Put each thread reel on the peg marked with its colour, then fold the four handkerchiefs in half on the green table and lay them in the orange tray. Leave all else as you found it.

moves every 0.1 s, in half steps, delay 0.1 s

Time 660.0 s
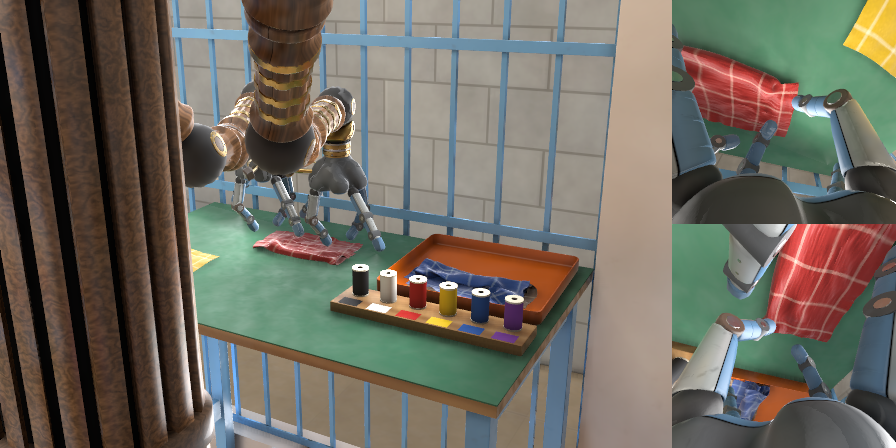C520 R498652644501600498583500556042t500469679i643500661m500531679r354500657e476575543 L457652668500600500417500444039t500530679i646500658m500471679r354500657e437586565

R493512483498502499500t500498500m500502500 L495514481500502500500t500501500
R494512485498502499500 L495512483500502500500
R494512487498502499500 L496512486500502500500
R497512488498502499500 L499512490500502500500
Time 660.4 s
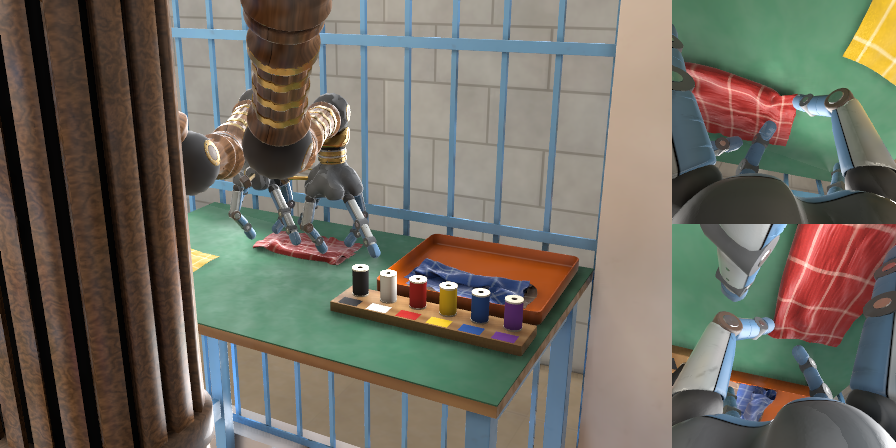C520 R497655641502600496584500554046t500467679i643500661m500533679r354500657e475576541 L456655664500600500416500446042t500531679i646500658m500469679r354500657e435589562

R498510492 L500510494
R499510496 L501508496
R501510498 L501508498
R501508498 L501510498
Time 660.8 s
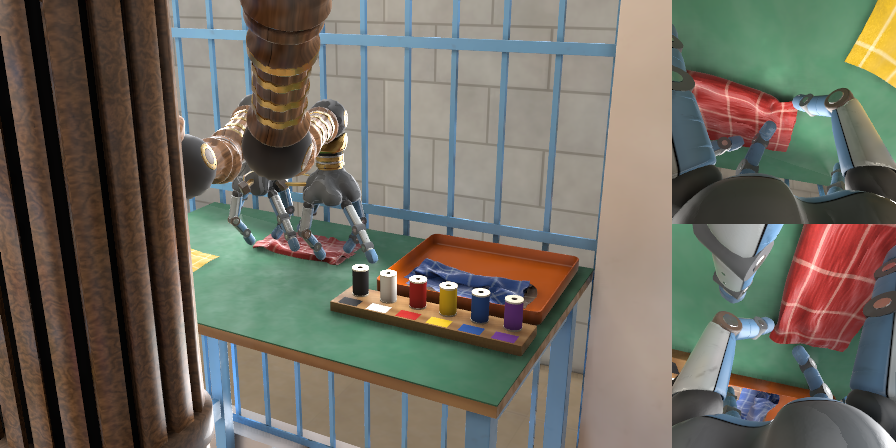C520 R496658641503600495585500553047t500467679i643500661m500533679r354500657e476576541 L456658664500600499416500446042t500531679i646500658m500469679r354500657e434589561

R501508498 L499510496
R501508498 L499510496
R499506496 L499506498
R499504496t500502500i503500497m500498500 L501504498t500498500m500502500
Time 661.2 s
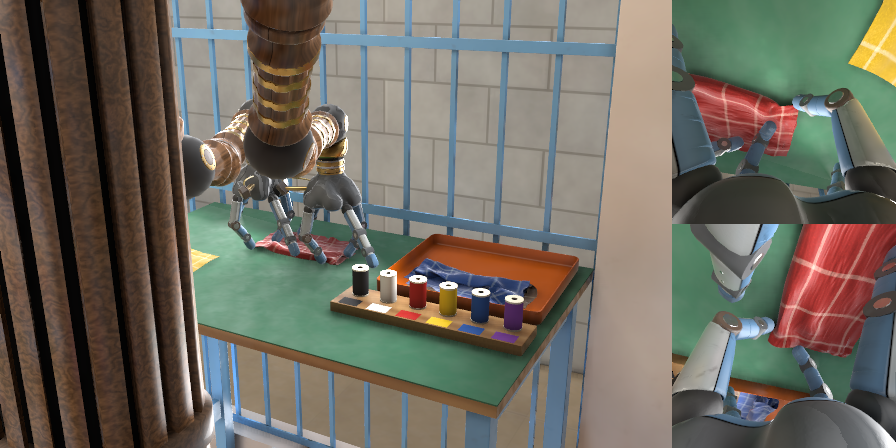C520 R497660641503600495585500553047t500467679i643500661m500533679r354500657e476576542 L456661664500600499416500446042t500531679i646500658m500469679r354500657e434589562

Rt500504498m500495498r501500501 Lt500496498i499500501m500505498r501500501
Rt500503500m500498500r499500500 Lt500498500i500500499m500501500
Rt500503499m500496499r501500500 L499498496t500496499i499500500m500505498
R501498498502500501500t500508496i501500499m500489495r505500504 Lt500488495i495500504m500517492r506500505
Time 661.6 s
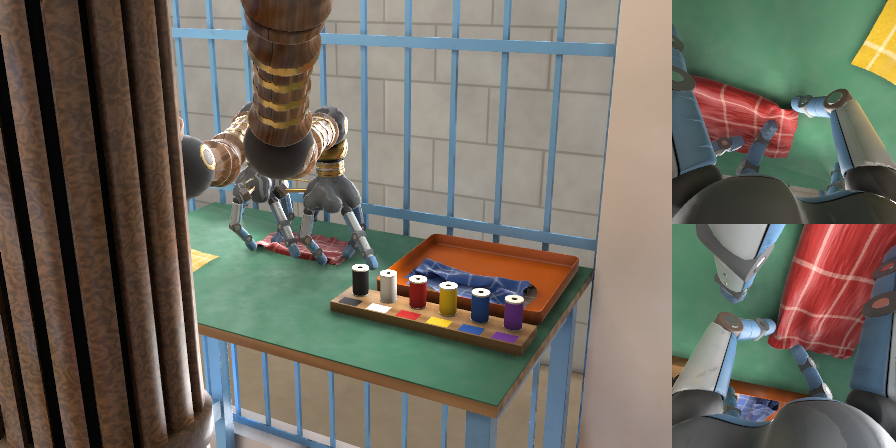C520 R496661641503600495585500553040t500470679i641500662m500530678r353500657e476576542 L456661664500600499416500446037t500528678i645500658m500472678r355500658e433589561

Rt500503500i505500496m500497501r501500500 Lt500479489m500529483r508500506
Rt500502499i504500496m500497499r497500497 Lt500482490i492500506m500525485r508500506
R499498496t500509496i501500499m500487494r497500497 L499498498t500488493i492500506m500517490r508500506
Rt500520489i496500503m500472483r501500501 L497498497i492500506m500511494r508500506
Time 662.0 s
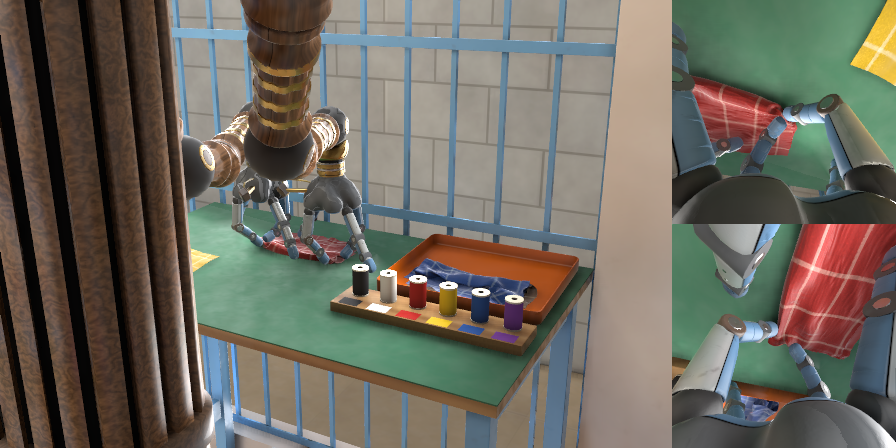C520 R496661641502600496585500553029t500475677i642500661m500524677r361500663e476576541 L456661663500600499416500446000t500512670i638500663m500493667r363500664e433589561

Rt500519489i494500505m500473483r504500503 Lt500491495i492500505m500512493r508500505
R501498498502500501500t500512494i494500505m500484490r505500504 Lt500488494i492500505m500514493r508500505
Ri496500503r506500504 Lt500486494i492500505m500514494r508500505
Ri496500503m500488493r506500504 Lt500486494i492500504m500513495r508500505
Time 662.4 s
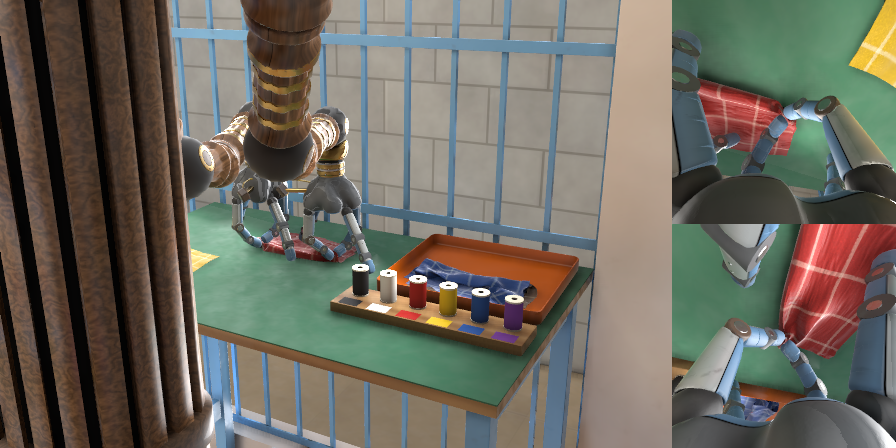C520 R496661641501600497585500553000t500488671i633500668m500507668r366500667e476577540 L455661663500600499416500446000t500513674i628500670m500495668r372500671e433590561

R499496498t500512494m500485492 Lt500487495i492500504m500510497r509500504
Rt500515493m500484491r505500503 L499498496t500490496i493500504m500506499r507500503
Rt500517492i499500501m500482490r505500503 Lt500492497m500504500r506500503
R501498496502500501500t500518491m500480489r505500503 L499498498i495500503
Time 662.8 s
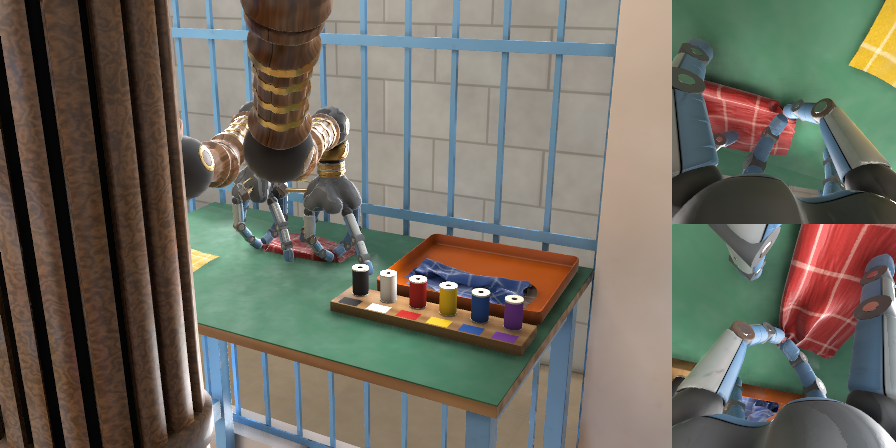C520 R496661641501600497585500553000t500488674i630500670m500506670r372500672e476577540 L455661663500600499416500446000t500512677i619500675m500494673r382500676e433590561

Rt500519489m500479487r504500502 L499498498t500492496m500505498r502500501
Rt500519489m500479487
Rt500517490i501500499m500481488r503500501 Lt500491495m500507496
Rt500515491m500483490r503500501
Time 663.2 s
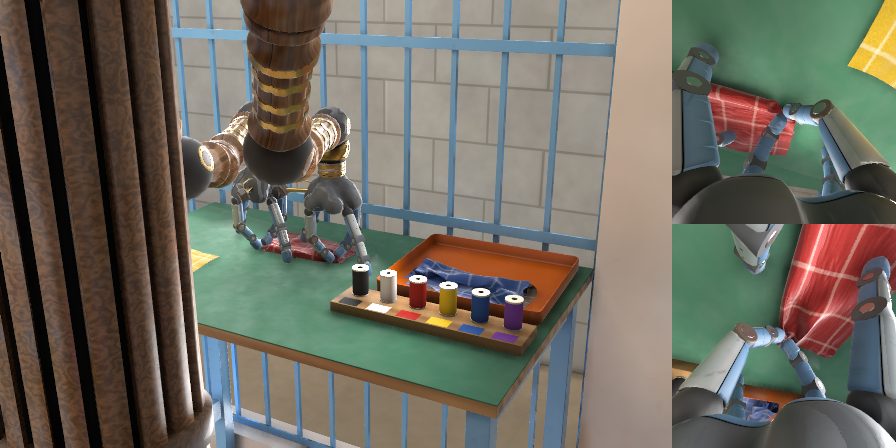C520 R496661641501600498585500553000t500489677i628500672m500508674r377500674e476578540 L455661663500600499416500446000t500512678i616500677m500493674r385500677e433590561

Rt500513491m500484490r504500502
Rt500512492m500485491r504500502 Lt500492495m500506496
Rt500512493m500487492r504500502 Lm500506497
Rt500512493
Rt500514491m500484489r501500500 Lt500489494i501500499m500510494r498500499
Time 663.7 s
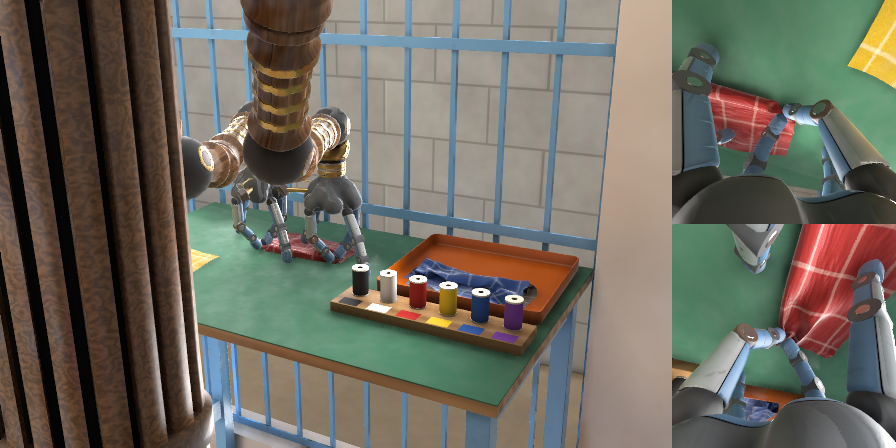C520 R496661641501600498585500553000t500489677i624500674m500508674r384500677e476578540 L455661663500600499416500446000t500512678i615500677m500493674r385500677e433590561

Rt500520486m500476482 Lt500482488i503500499m500520486r496500498
Rt500521486m500474481 L499496496t500478485i502500499m500525481r498500499
R499498498
Rt500521486r501500500 L501496498i498500501r501500501
R499496498 L501496498r502500501
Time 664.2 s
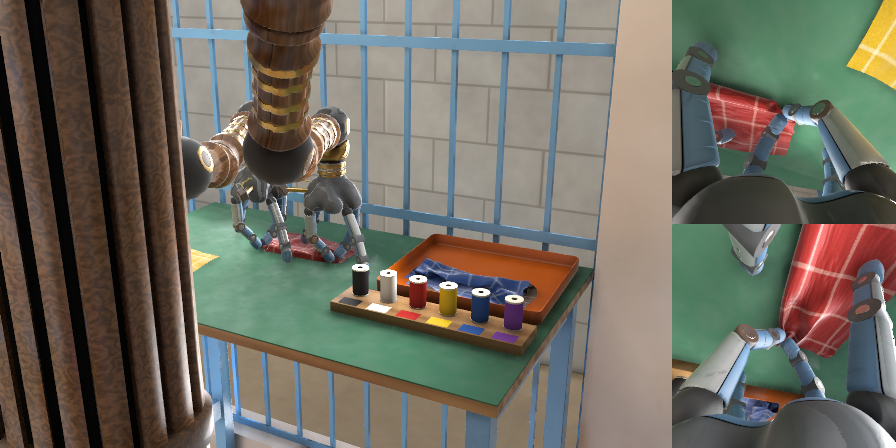C520 R496661641501600498585500553000t500489677i624500674m500508674r384500677e476578540 L455661663500600499416500446000t500511678i617500676m500493674r383500676e433590561

hold
R501494496 L499492498
R501490496 L499488498
R501484498 L501484498
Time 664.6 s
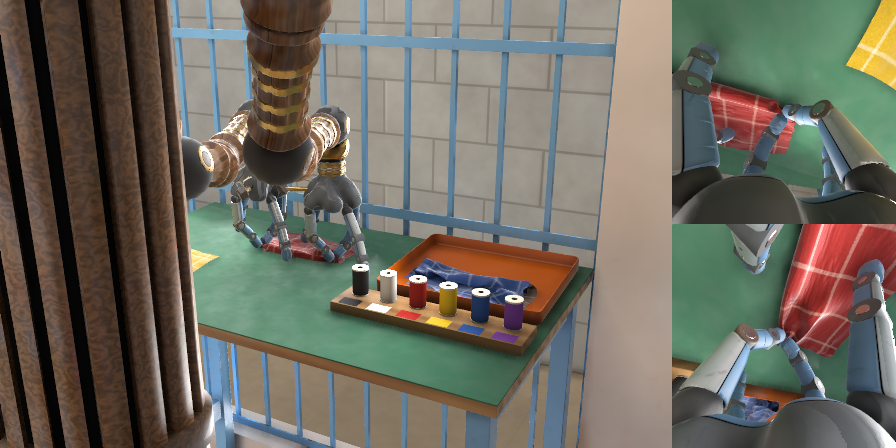C520 R496660640501600498585500553000t500489677i624500674m500508674r385500677e476578539 L455660663500600500416500446000t500511678i616500677m500493674r384500677e433590561

R501482498502500501500 L501482496
R499482498 L501482496
R499482496 L499482498
R501480496500498500500 L499480498e512492505
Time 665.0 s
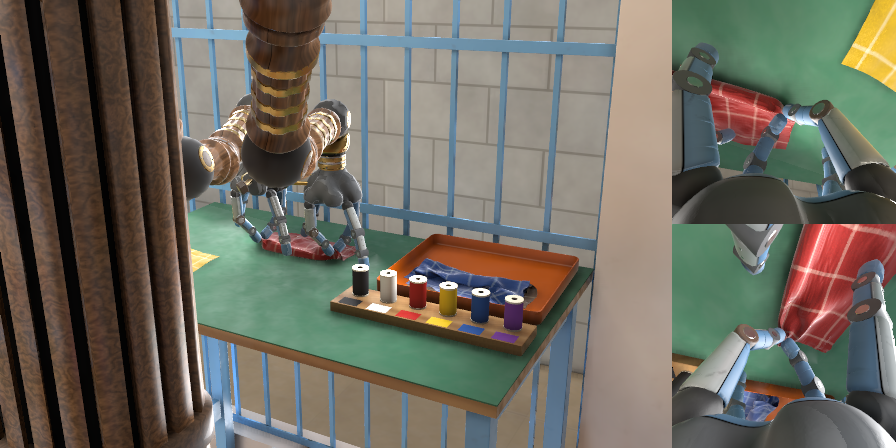C520 R496656640500600499585500553000t500489677i624500674m500508674r385500677e475578539 L455656663500600500416500446000t500511678i616500677m500493674r384500677e433590561

R501482498 L499480496e511492503
R501482498 L501480496
R501482498 L501482498
R501484498 L501484498
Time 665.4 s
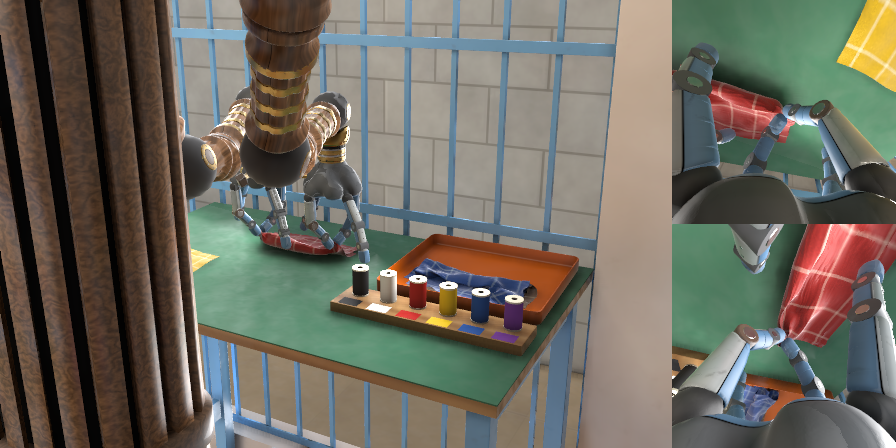C520 R496652640500600499584500554000t500489677i624500674m500508674r385500677e475578538 L455652663500600500416500446000t500511678i616500677m500493674r384500677e435589561

R501488498502500501500 L499488498
hold
R501498496 L501496498
hold
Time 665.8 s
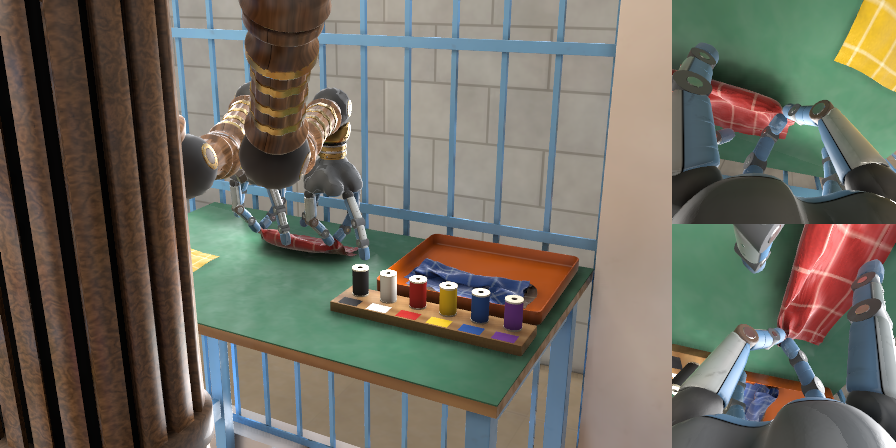C520 R496651641500600500584500554000t500489677i624500674m500508674r385500677e475579538 L455651663500600499416500446000t500511678i616500677m500493674r384500677e435589561

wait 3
R501492498 L501494498502500499500
R502488499503500497500 L502488499504500499500
R504482499505500496500 L504482501505500496500
R504478499507500496500 L504478501507500496500
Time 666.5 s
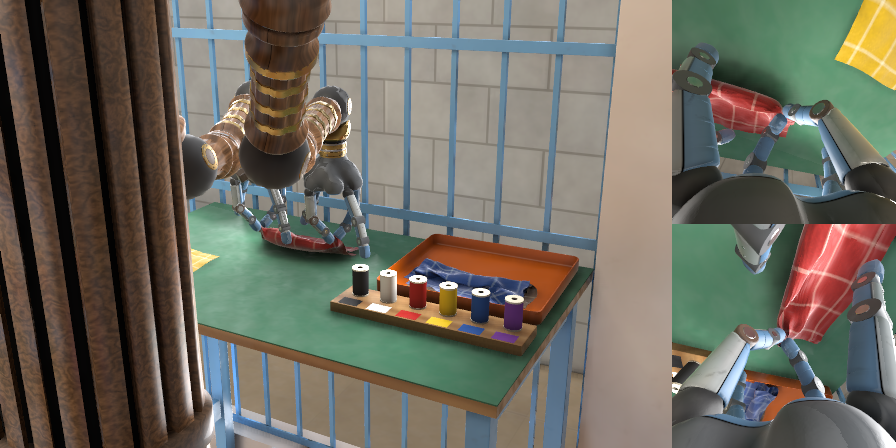C520 R497650641501600501584499554000t500489677i624500674m500508674r385500677e474579537 L455649664501600501416501446000t500511678i616500677m500493674r384500677e435589560

R504474501509500495500 L505474503509500495500
R507470502511500493500 L507470504511500493500
R509468502511500493500 L507466504511500493500
R507468502511500493500 L507466504511500493500
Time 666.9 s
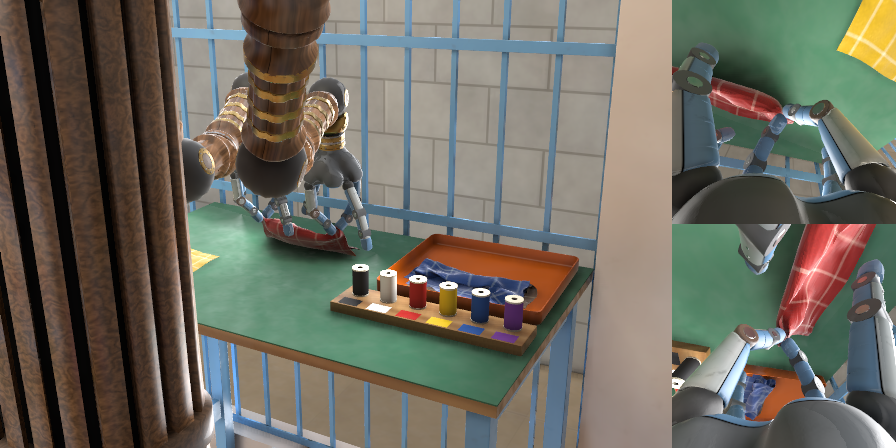C520 R498643642505600509584491554000t500489677i624500674m500508674r385500677e473582533 L457644665505600508416509447000t500511678i616500677m500493674r384500677e433591558

R507468502511500493500 L510468506511500493500
R507468502511500493500 L507468504511500493500
R511468501511500495500 L511468503511498495500e506500490
R516470500509500495500 L515470500511498495500e508498490
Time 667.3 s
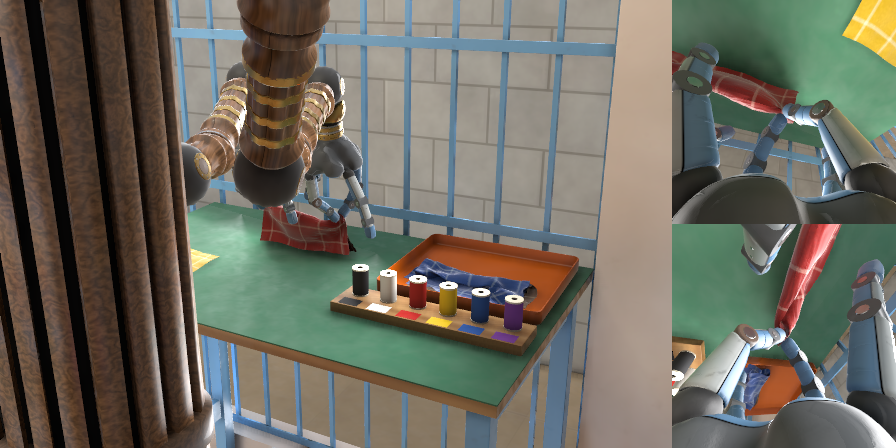C520 R500636643510598517583483553000t500489677i624500674m500508674r385500677e473584530 L459636667510598516417517448000t500511678i616500677m500493674r384500677e433592555

R522472498509500494500 L522470498509500494500
R526472495509500494500e498504494 L526472495509500494500
R529474494507500496500 L531474494509500495500
R533474491507500496500 L533474491507500496500
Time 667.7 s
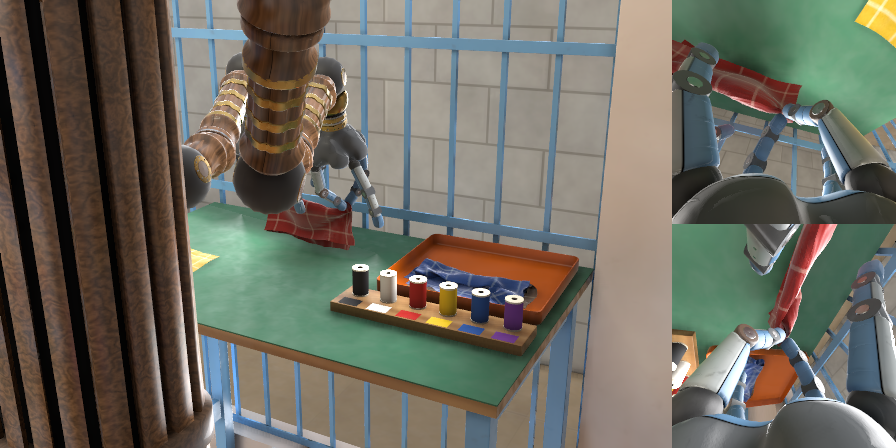C520 R505630644514596523582476551000t500489677i624500674m500508674r385500677e473586527 L464630667514596523418525449000t500511678i616500677m500493674r384500677e433592552

R537474490507500496500 L535474491507500496500
R537476490507500496500 L537474490507500496500
R537474490507500496500 L535474491507500496500
R537474490507500494500t500521485 L537474490507500496500
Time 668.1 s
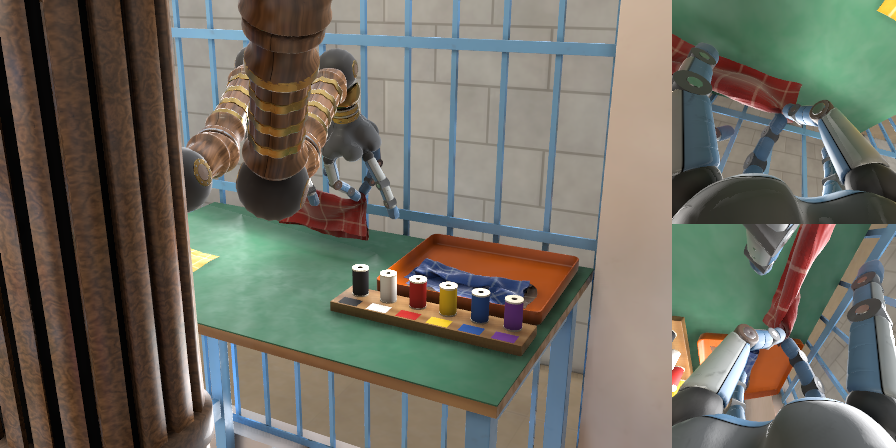C520 R513625642517594528582471550000t500489677i624500674m500508674r385500677e475588525 L472625666517594529419530450000t500511678i616500677m500493674r384500677e434592550

R539478490507500494500 L539478490505500496500
R542482488505500496500 L544480488505500496500
R550486484504500499500 L550486486505502496500e522490490
R555490483504500499500 L554490483503500497500
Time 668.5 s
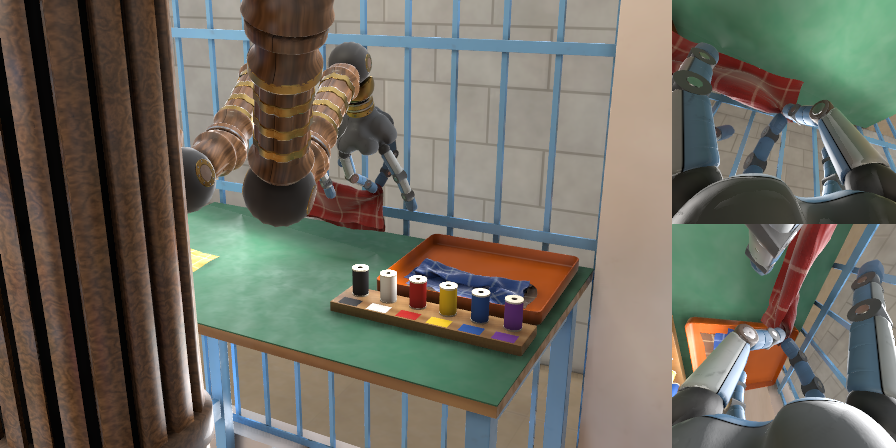C520 R522620640519593533580466549000t500489677i624500674m500508674r385500677e478589523 L481620664520592533420534451000t500511678i616500677m500493674r384500677e437591548

R559494482 L559494480
R563498479 L563496479
R563500479 L563498479502500499500
R565498478501500498500 L565498478
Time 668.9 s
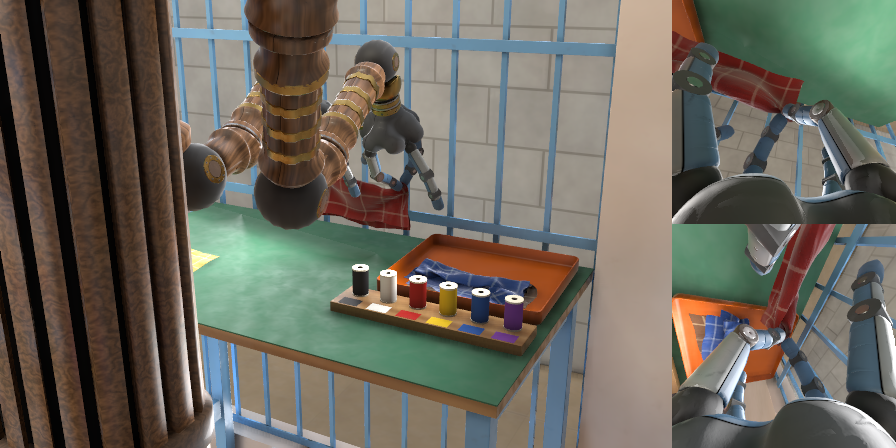C520 R536620637520592534580465548000t500489677i624500674m500508674r385500677e483590523 L495620661520592534420535451000t500511678i616500677m500493674r384500677e442589546

R565498478 L563498479
R563498479 L563498479e534480495
R563498481 L563498481501500498500
R563498481 L565496480
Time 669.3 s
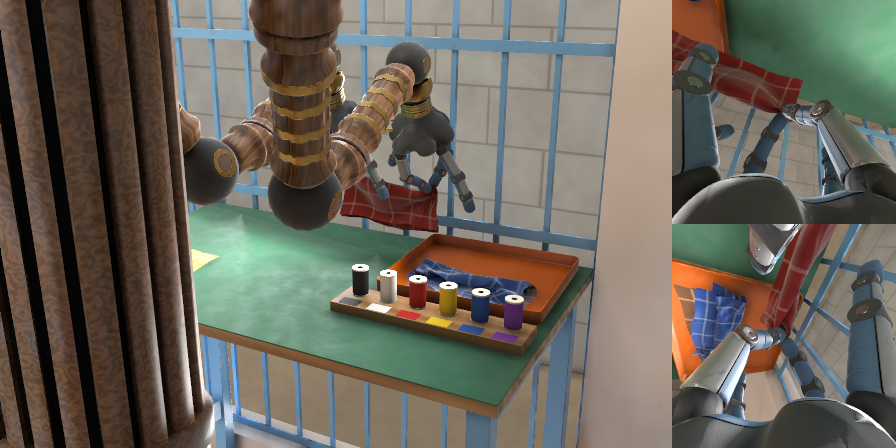C520 R550620632520592534580464548000t500489677i624500674m500508674r385500677e488590523 L510620656520592534420536452000t500511678i616500677m500493674r384500677e448585544

R563498479501500498500e518494512 L563498479
R563498479 L563498479
R563498481 L563498479
R563498481 L563496479501500498500
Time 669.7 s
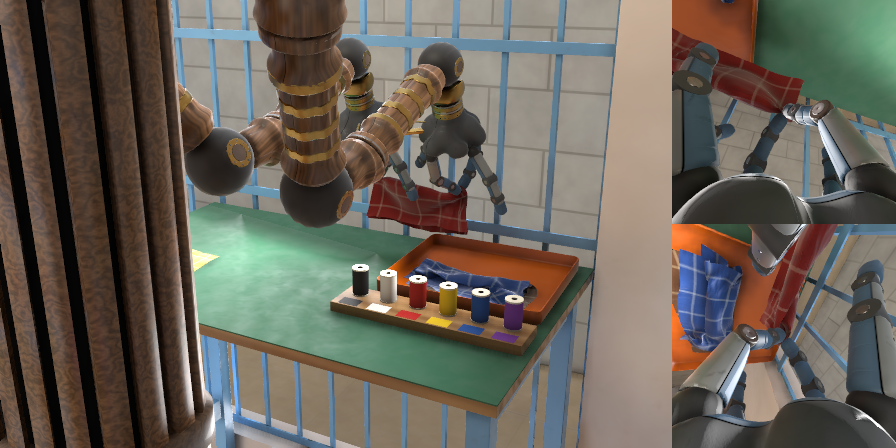C520 R567620628521591535580463548000t500489677i624500674m500508674r385500677e492589524 L526620652521592535420536452000t500511678i616500677m500493674r385500677e454581544

R563498479 L563498479e532474497
R563498479501500498500 L561498481
R561496479 L561496479502500499500
R561498481 L559496482
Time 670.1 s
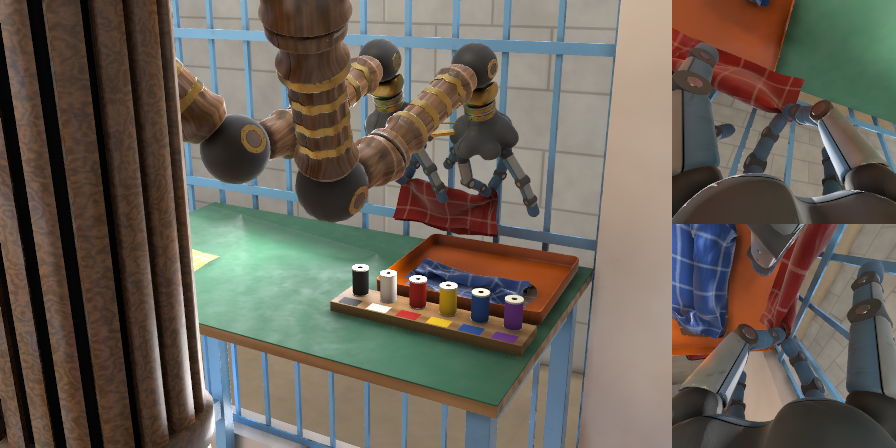C520 R582620624521591535579463548000t500489677i624500674m500508674r385500677e498588526 L541620647521591535421537452000t500511678i616500677m500493674r385500677e461575543

R556498485 L555498483501500498500
R550498486501500498500 L550500486
R543502490 L543502490
R538502494502500499500 L538502494501500498500
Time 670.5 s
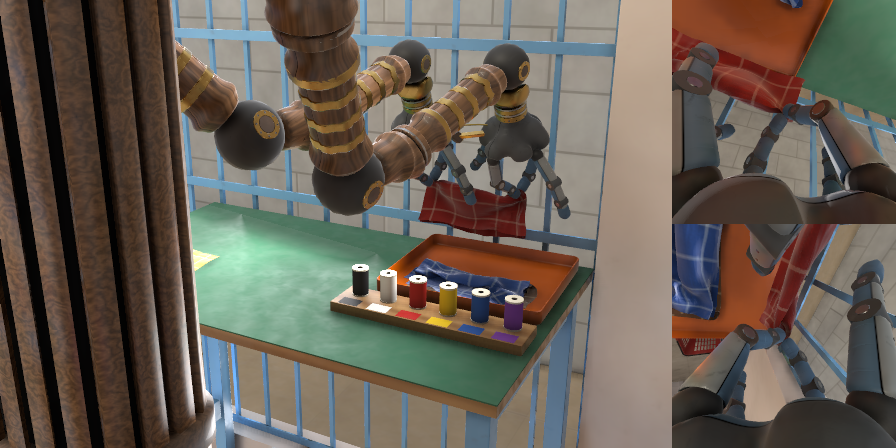C520 R593620621522591536579462548000t500489677i624500674m500508674r385500677e504586528 L552620645521591536421538452000t500511678i616500677m500493674r385500677e466570544

R531502498 L531504498
R525506499501500498500 L525504499
R525506501 L523506502
R523506502 L523506502501500498500
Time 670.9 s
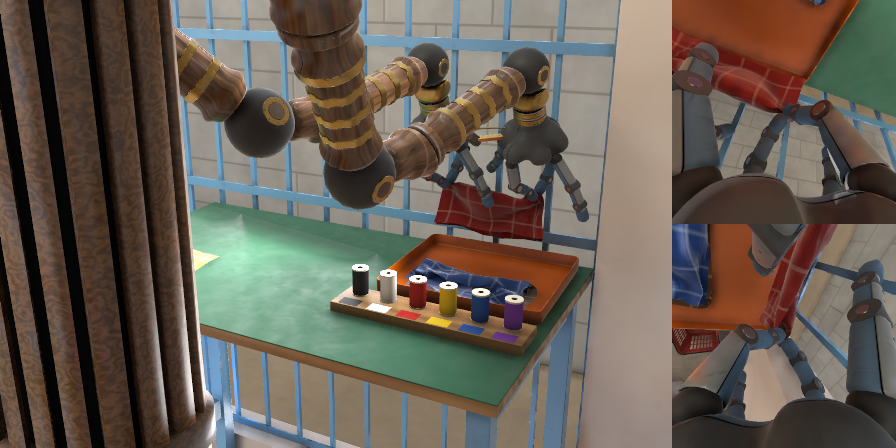C520 R600622621522591536579462548000t500489677i624500674m500508674r385500677e507584530 L559622645522591536421538452000t500511678i616500677m500493674r385500677e469566547

R519504501 L521504501
R516502500 L516504500
R511500501 L511500501
R506500500502500499500 L506500500
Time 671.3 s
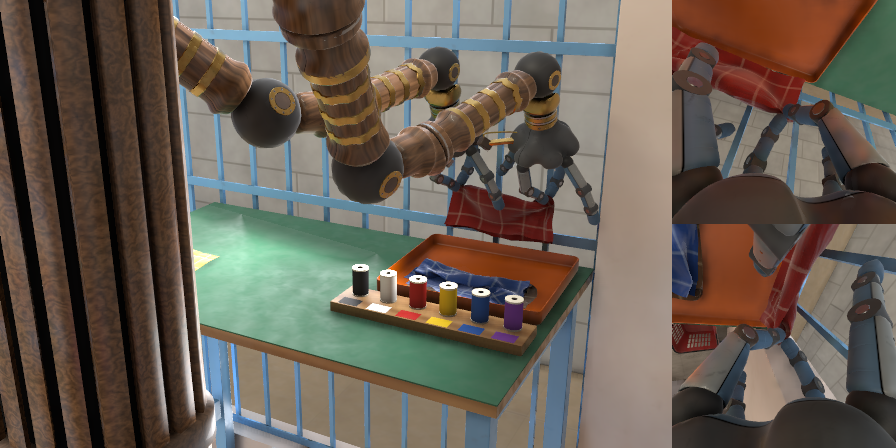C520 R605623621522590537579461548000t500489677i624500674m500508674r385500677e510582532 L564623645522590537421539452000t500511678i616500677m500493674r385500677e471564549

hold
hold
hold
hold
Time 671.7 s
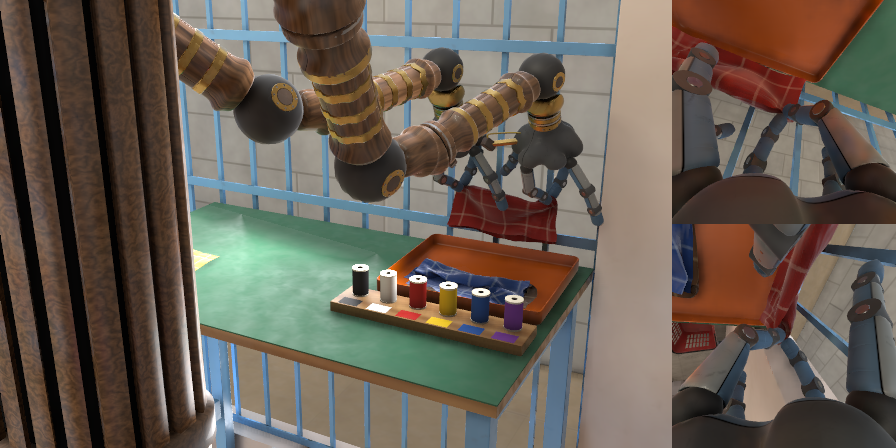C520 R606623622522590537579461548000t500489677i624500674m500508674r385500677e510582531 L565623645523590537422539452000t500511678i616500677m500493674r385500677e471563549

hold
R494498502 L494498500
hold
hold
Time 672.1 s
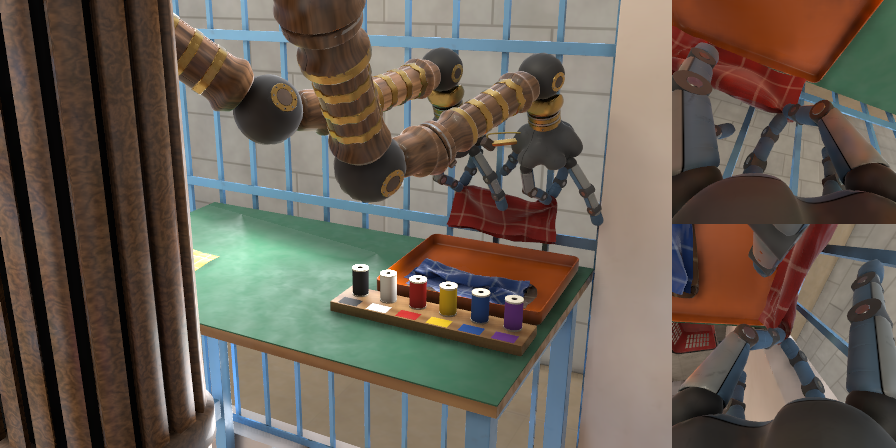C520 R606624622522590537579461548000t500489677i624500674m500508674r385500677e510582531 L565623646523590537422539452000t500511678i616500677m500493674r385500677e471564549

L496498499
hold
hold
R498500499 L498500499
R498506499 L496506499e508490506
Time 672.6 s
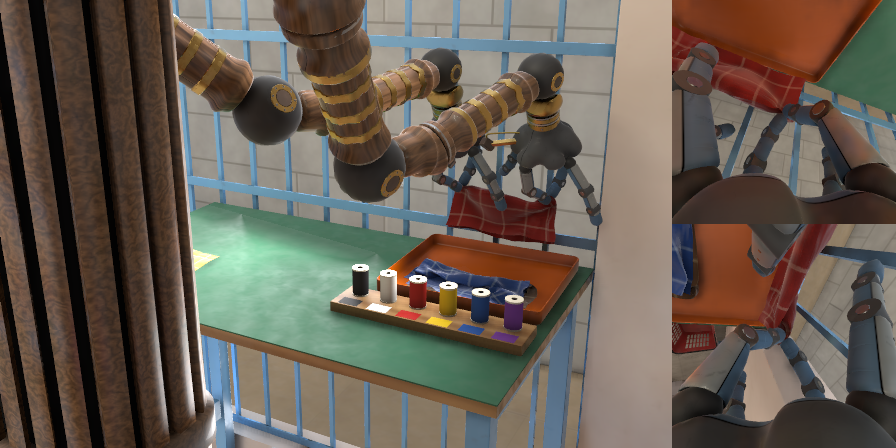C520 R606624622522590537579461548000t500489677i624500674m500508674r385500677e510582531 L565624645523590537422539452000t500511678i616500677m500493674r385500677e471564549

R496510499498500501500 L496510499
R495514497 L498514499498500501500
R497518497 L496520499
R498524499498500501500 L496522499498500501500
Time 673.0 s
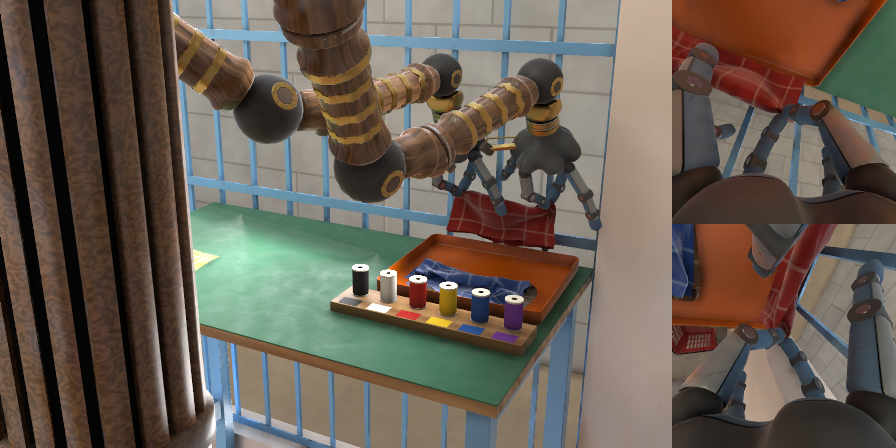C520 R606628622522591536579462548000t500489677i624500674m500508674r385500677e510583531 L565627646522591536421538452000t500511678i616500677m500493674r385500677e471563550

R498524499e503494510 L495524497
R496522499498500501500 L496522499498500501500
R495522497498500501500 L495524497496502501500
R496520495498500501500 L495520495496502499500
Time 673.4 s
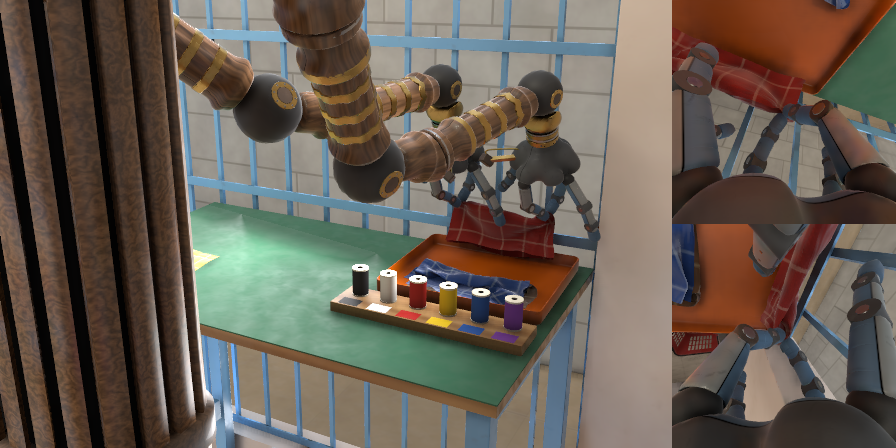C520 R605633621521591535579463549000t500489677i624500674m500508674r385500677e510583531 L565633645522592534421537451000t500511678i616500677m500493674r385500677e471563551

R494520493496500501500 L494520493496500499500
R492518494497500503500 L494518493496500501500
R494516493497500503500 L492516494496500501500
R494516491496500501500 L492514492494500502500
